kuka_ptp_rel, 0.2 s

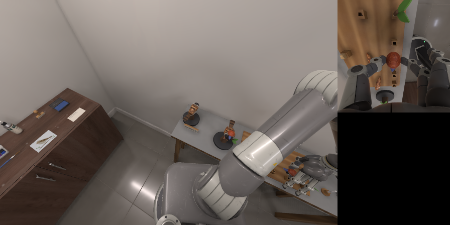R joints 42 50 -43 103 -122 -59 -63, 200 -507 947, -2 8 -100, -89 46 6, 35, tips 0 -31 175, 30 95 176, 0 27 177, -30 95 176. Torso joints 861. Base. Camera 12 161 1719, 57 4 -82, 7 -100 0

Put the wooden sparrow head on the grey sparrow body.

PTP_REL {A1 -5.88, A2 -2.95, A3 -2.06, A4 3.12, A5 -0.72, A6 -2.74, A7 9.66}
GRIP(19.6)
